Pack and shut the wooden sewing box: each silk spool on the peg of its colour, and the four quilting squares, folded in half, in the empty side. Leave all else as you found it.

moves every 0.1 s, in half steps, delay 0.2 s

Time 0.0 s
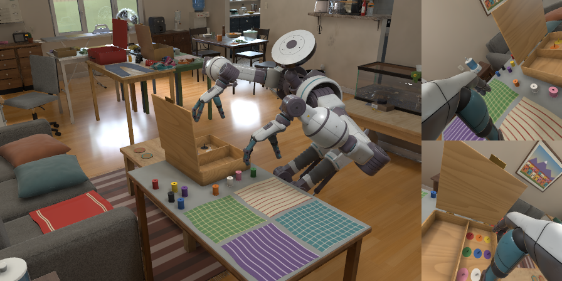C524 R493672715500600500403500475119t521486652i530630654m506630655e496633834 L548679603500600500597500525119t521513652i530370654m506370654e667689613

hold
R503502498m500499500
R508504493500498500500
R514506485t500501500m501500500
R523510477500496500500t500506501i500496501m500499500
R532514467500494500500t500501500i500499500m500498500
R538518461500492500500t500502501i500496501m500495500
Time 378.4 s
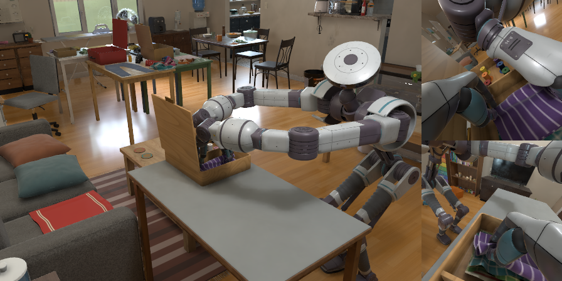C524 R515720689523596518559500419000t521548653i530568655m506568654e547669789 L478718668500600500559500419005t521454653i530429654m506428654e584655583

Rt500495500i500505500m500504500 L500496500t500505500i500495500m500495500
R498494504t500497500 L500494500t500502500i500498500m500498500
R497490506498500501500t500494500i500505500m500505500 L500490500t500505500i500495500m500496500
R496486509496500505500t500497500i500503500m500502500 L500486500t500503500i500498500
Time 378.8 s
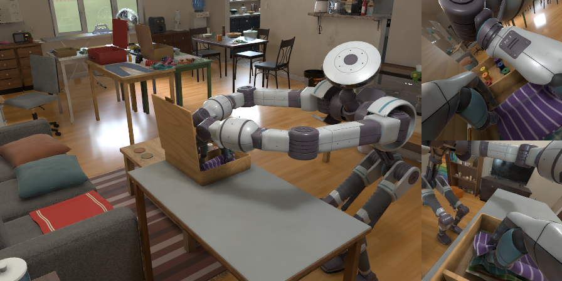C524 R514719690523596518559500419009t521544653i530572654m506573654e547669789 L478717668500600500559500419018t521461653i530423654m506422654e585654582

R495484512495500508500t500495500i500505500m500505500 L501484502t500506500i500495500m500495500
R495480512495500508500t500498500i500503500m500503500 L502480503t500502500i500498500m500498500
R494480513496500505500t500495500i500505500m500506500 L500480504t500505500i500495500m500495500
R496476514494500506500t500497500i500502500m500502500 L501478502t500502500i500498500m500498500
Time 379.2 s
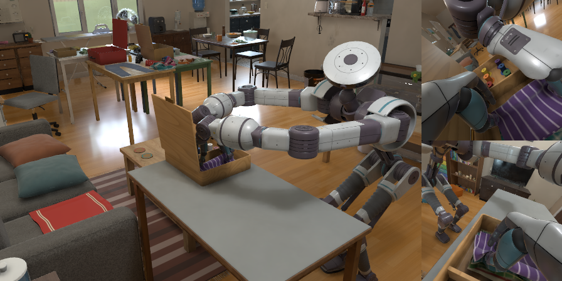C524 R513716692519597515559500419018t521539653i530577654m506577654e549668792 L479714668500600500559500419027t521466653i530419654m506418654e585653582

R498472513493500509500t500494500i500505500m500505500 L502478499t500505500i500495500m500495500e502482499
R501464509491500512500t500497500i500502500m500502500 L503472498t500502500i500498500m500498500e504482495
R504458507490500515500t501495500i500505500m500505500e519480528 L507468496t500505500i500495500m500495500e505480492
R508456505490500515500t501498500i500502500m500502500e520480530 L509472495t500502500i500498500m500498500e505484492
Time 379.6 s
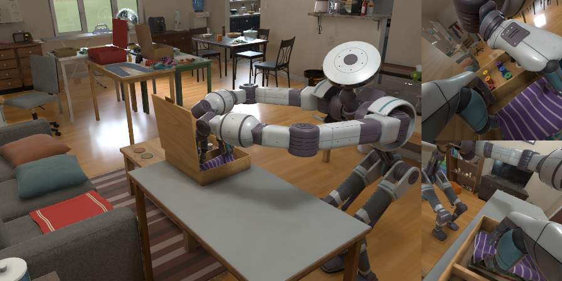C524 R512711694514599510559500419028t521534653i530582654m506582654e552666796 L479709668500600500559500419035t521470653i530414654m506414654e585650582

R506460503491500512500t500495500i500505500m500505500 L507474496t501505500i500495500m500495500e504482495
R504470502492500510500t500498500i500503500m500502500 L505480497t501503500i500498500m500498500
R502482503494500506500t500495500i500505500m500505500 L503486498t500505500i500496500m500496500
R501492502498500504500t500493500i500507500m500507500 Lm500497500
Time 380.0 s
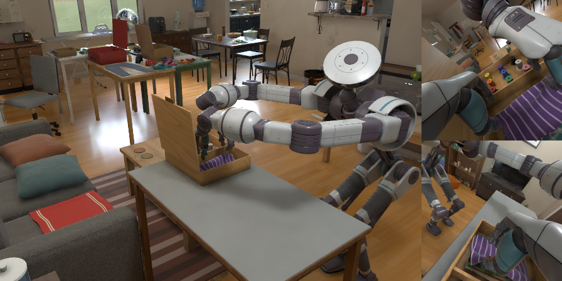C524 R513703695505600504559500419035t521530653i530586654m506586654e555663800 L480704667500600500559500419042t521473653i530410654m506410654e586647581

R500496500 L500498500
Lt500501500
R500500500
hold
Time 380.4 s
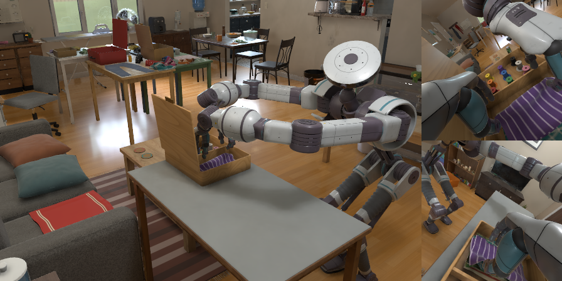C524 R513701695503600503559501419049t521524653i530593654m505593654e556662802 L481703667500600500559500419049t521477653i530408654m505407654e586646581

hold
R500494500e499510498 L500494500e498514501
R500482500e500518496 L500482500e498530501
R500470500e500514493 L500468500e500532504
R500458500e502502492 L501458502e502522511
R501450502e501494490 L501448502e502510515
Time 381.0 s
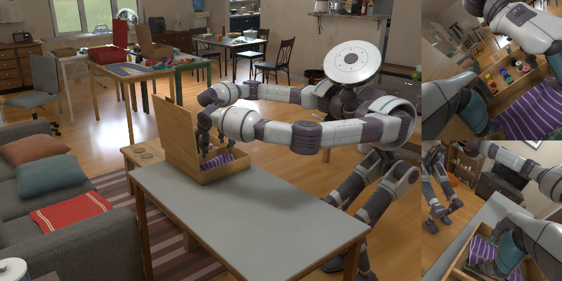C524 R513700695503600502559500419050t521523653i530593654m505593654e556664802 L481701667500600500559500419049t521477653i530408654m505407654e586649581

R502448499498500501500e500494488 L503448501e502502515
R502454499e500490488 L499454498e502496515
R500462500e501484490 L499462498e504488514
R500458500e501478490 L498460501e504482514
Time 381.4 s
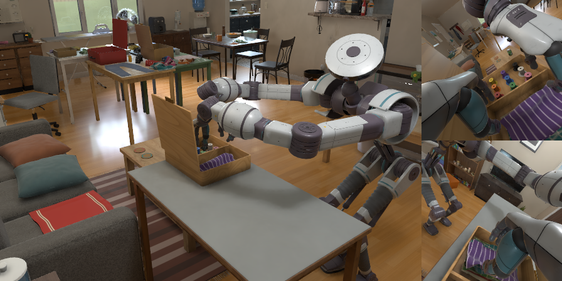C524 R514689695502600501559500419050t521523653i530593654m505593654e556663799 L481690667499600500559500419049t521477653i530408654m506407654e586651584

R499458498e500478488 L501458502e504480514
R500456500e500476488 L500456500e504480514
R500456500e501474490 L500456500e504478514
R500454500e500474488 L500454500e504476514
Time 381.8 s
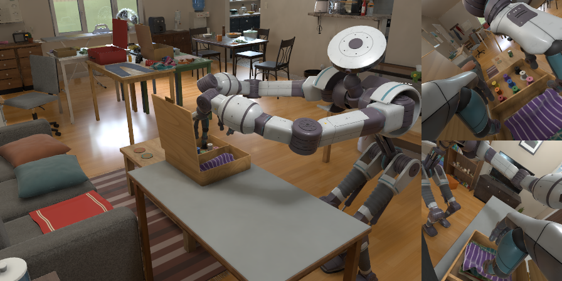C524 R513680695502600501559500419050t521523653i530593654m505593654e556658797 L481681667499600500559500419049t521477653i530408654m505407654e587647587

R500454500e500474488 L500454500e504474514
R500456500e501474490 L500456500e504472514
R500456500e501472490 L500458500e504474514
R500458500e500474488 L500456500e504474514
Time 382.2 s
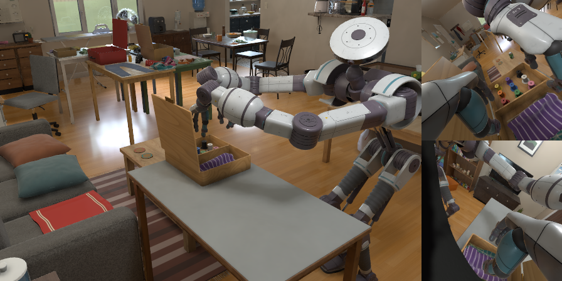C524 R513672695502600502559500419050t521523653i530593654m505593654e557654796 L481673667499600500559500419049t521477653i530408654m505407654e587644589

R500456500e500474488 L500458500e504474514
R500460500e501476490 L500460500e504474514
R500462500e503476489 L500462500e505474516
R500460500e502476487 L500458500e504474519
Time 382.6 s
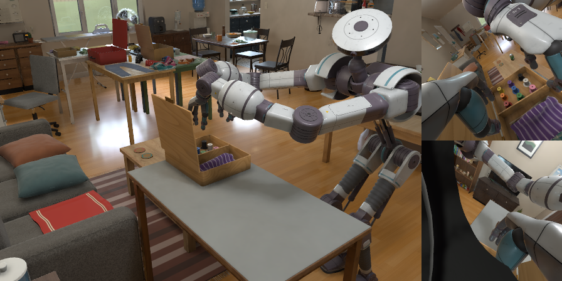C524 R514663695502600501559500419050t521523653i530593654m505593654e557649794 L480664667499600500559500419049t521477653i530408654m505407654e588638592

R499460498e503476485 L499460503e505474520
R500464500e504478486 L500466500e506478522
R502474499502500499500e508482486 L500476500e507482524
R500486500e505494485 L500486500e507494524
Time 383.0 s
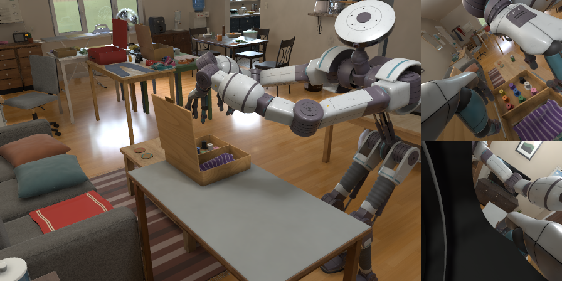C524 R513654695502600501559500419050t521523653i530593654m505593654e558643791 L481655667499600500559500419049t521477653i530408654m506407654e589632597

R500498500e504508486 L500500500e504508519
R500504500 L500508500501500497500e500514512
Le498504504
R498496501500500500500
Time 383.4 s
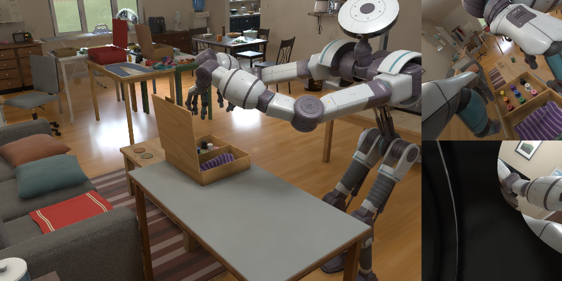C524 R514652695503600502559500419050t521523653i530593654m505593654e559643789 L481653667499600500559500419049t521477653i530408654m505407654e590632600

hold
hold
R497494499500504500500 L508496493t500501500i500499500
R492490498500508500500 L515498482500498500500t500502500i500498500m500498500e511500468
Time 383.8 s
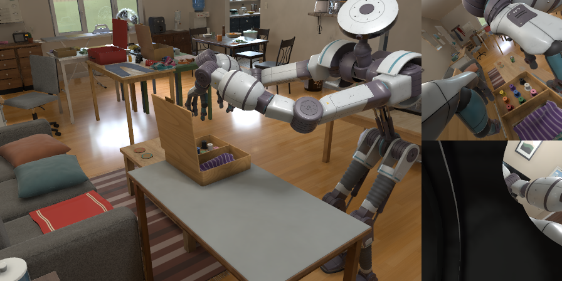C524 R513652695503600502559500419050t521523653i530593654m505593654e558644788 L480653667500600500559500419049t521477653i530408654m505407654e590632600

R486484496498514501500 L528498465500494500500e523508445
R483476494499520503500 L543498447500492500500e532518428
R478468494499526503500 L556498434501492502500t500503500i500497500m500498500e542530417
R474464495499530503500 L564498427500492500500t500502500i500498500
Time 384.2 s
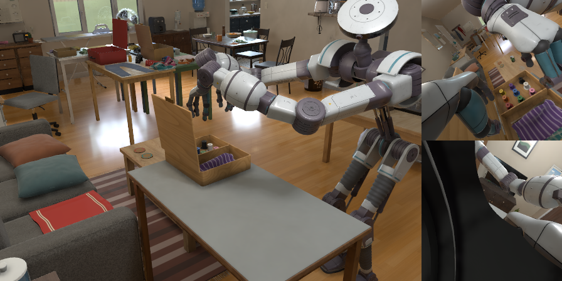C524 R512650695503600502555500416050t521523653i530593654m505593654e558643788 L483653664500600500560500420052t521478653i530406654m505405654e592633595

R471466494498534504500 L566496424500492500500t500504500i500496500m500497500
R470468492498534504500 L567498425502490499500t500501500i500499500m500499500
R467466492499534503500 L564500427502490499500t500504500i500496500m500496500
R463464489499534503500 L557500431501488497500t500501500i500499500m500499500
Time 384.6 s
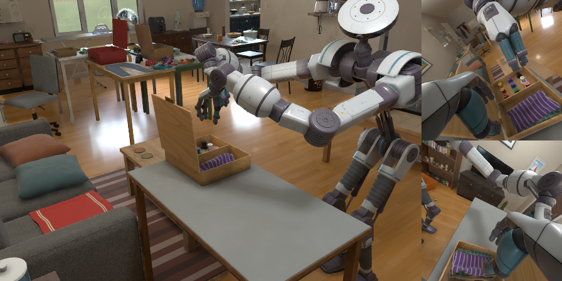C524 R506643693501600500533500406050t521523653i530593654m505593654e558640790 L498652648499600500565501424058t521481653i530403654m505403654e604641573

R460466484499536503500 L553502436499488498500t501505500i500496500m500496500
R458468483501536502500i500499500m500499500 L550504440499486498500t501501500i500499500m500499500e551510442
R455468483500536500500 L550504440499486498500t500504500i500496500m500496500e553508443
R457468482500536500500 L549500438501486497500t500501500i500499500m500499500e554508445
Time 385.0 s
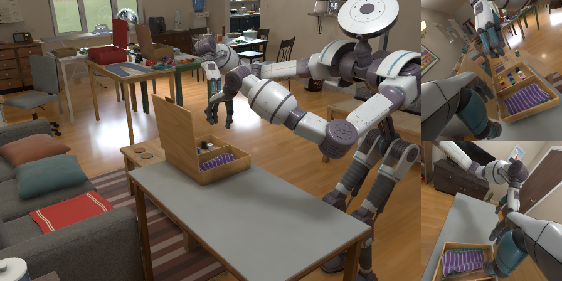C524 R498636691500600500509500400050t521523653i530593654m505593654e556637788 L509653635499600500571501430064t521484653i530400654m505400654e615645561

R456468480499536503500 L550502440502486499500t500504500i500496500m500496500e554510450
R456468480499536503500t500501500 L549502441502486499500t500501500i500499500m500499500
R457468482499536503500 L549502441500486500500t500504500i500496500m500496500
R457470482501536502500 L550504440499486498500t500501500i499499500m500499500
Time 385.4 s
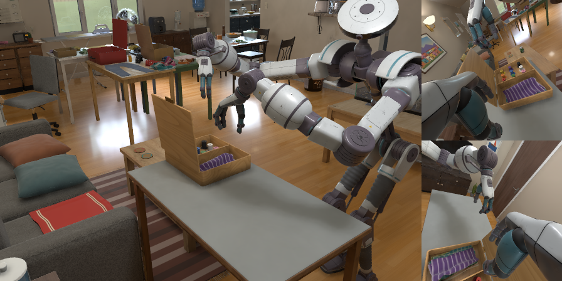C524 R490631688501600500487500401049t521523653i530592654m505593654e554634785 L518653624499600500578501437068t521486653i530398654m505398654e624646552

R457470482501536502500 L550504440499486498500t500504500i499496500m500496500
R456468480501536502500 L549502441500486500500t500501500i500499500m501499500
R456470480501536502500t500503500i500499500 L549502441500486500500t500504500i500496500m501496500
R456470480501536502500t500501500e486472476 L550504440502486499500t500501500i500499500m500499500
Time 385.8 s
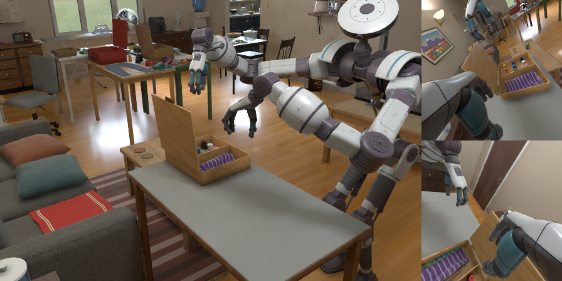C524 R481624684501600500462500407049t521524653i530592654m505593654e551630780 L529654612499600499583500445074t521489653i530395655m505395654e636648543

R456476480499536503500t500502500m500499500 L550504440501486497500t500505500i500496500m500496500
R455480478499534503500t500499500 L551506442499486498500t500501500i500499500m500499500
R450488474499528503500 L551506442500486500500t500504500i500496500m500496500e572494464
R445494470499522503500t500499500 L553508441500486500500t500501500i500499500m500499500
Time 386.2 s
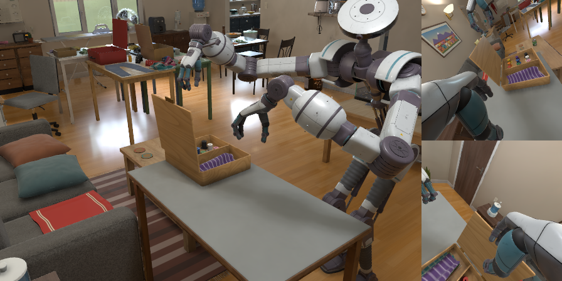C524 R471618679501600499438500422046t521525653i530592654m506592654e547624772 L540655599499600500589500455082t521493653i530391655m506391654e652649534

R441502467500518504500t500503500i500499500 L555510440500486500500t500505500i500496500m500496500
R439508464500516504500t500501500m500499500 L556510441499486498500t500502500i500499500m500499500
R439508464498516504500t500502500 L556512441501486497500t500504500i500496500m500496500
R443508466498516504500t500499500 L554510445502486499500t500501500i500499500m500499500
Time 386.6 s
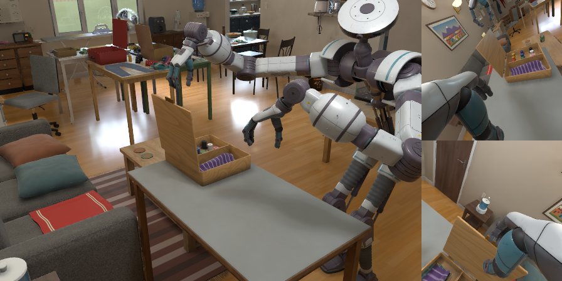C524 R462616674500600499427499431046t521525653i530591654m506592654e544622765 L550656588499600499593501463086t521495653i530389655m506389654e664649529

R453514472499512503500 L542508454500488500500t500504500i500496500m500495500
R466516478500508504500 L530504468500492500500t500507500i500493500m500493500
R476516486 L517502481499494498500t500510500i500491500m500490500
R484516493 L508500490i500493500
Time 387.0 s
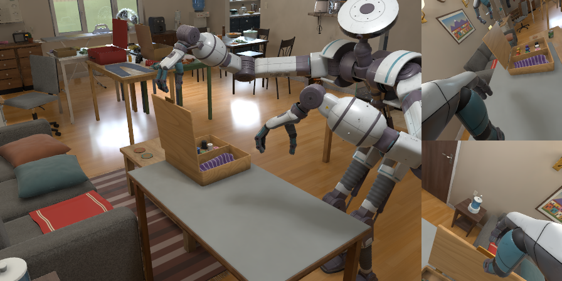C524 R449618666498600498420497440045t521525653i530591654m506591654e541620753 L561658576499600500596501472095t521499653i530385655m506384654e681647523

R491510496 L504500495
R496506498500500500500 L502500496500500500500
L503500498
hold
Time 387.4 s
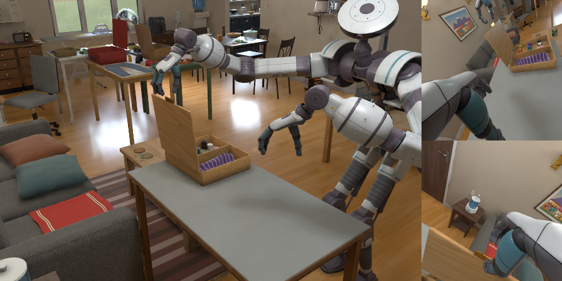C524 R446621665497600498420496441045t521525653i530591654m506591654e541620752 L563658574500600499597500474112t521508653i530376655m506376654e683647523

R500500500
R498502501
hold
hold
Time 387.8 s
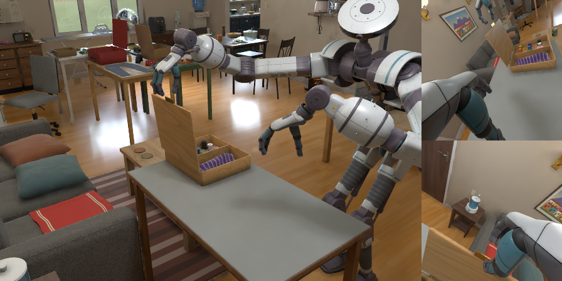C524 R446621665497600498420496441045t521525653i530591654m506591654e541621751 L563658574500600500597500474112t521508653i530376655m506376654e684647523

R502502499t500501500
R503504501t500503500i500499500
R502508503t500501500i500500501m500499500
R501514506t500503500i500497500m500497500
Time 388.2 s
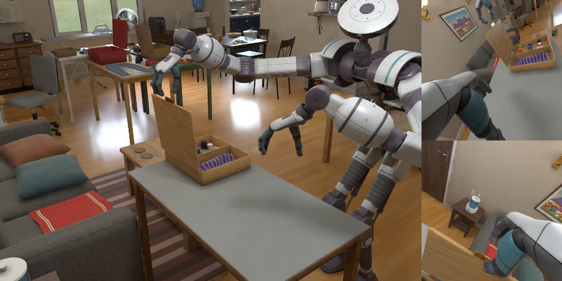C524 R446621665497600498420496441045t521525653i530591654m506591654e541621751 L563658574500600499597500474112t521508653i530376655m506376654e684647523

R502518508t500504500i500498500m500499500
R504522507t500501500
R503520505t500502500i500497500m500497500
R502518503t500503500m500499500
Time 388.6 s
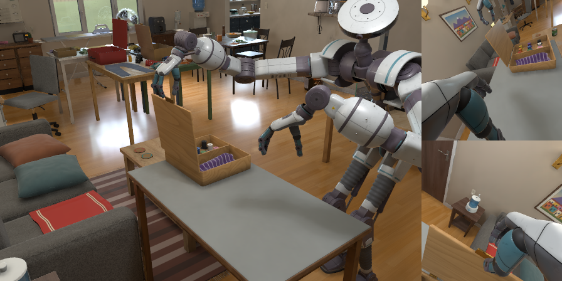C524 R447624666497600498420496441040t521528653i530589654m506589654e541622753 L563658574500600500597500474112t521508653i530376655m506376654e684647523

R501514502t500501500i500499500
R500514500t500503500i500498500m500498500
R500514500i500497500m500496500e502502508
R500512500
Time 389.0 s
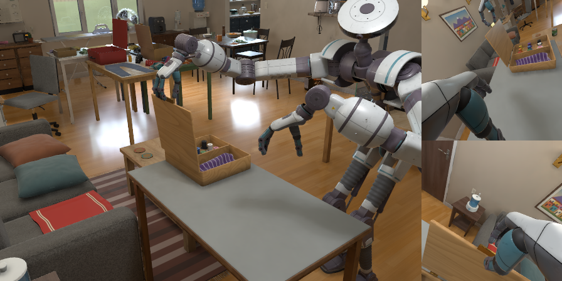C524 R447627667497600498420496441036t522531653i530586654m506588654e542625755 L563658574500600500597500474112t521508653i530376655m506376654e684647523

Rt500502500i500499500m501500500
Rt500508498i500496499m500499499
Rt500502500i500498500m500498500
Rt500502500i500497500m500496500
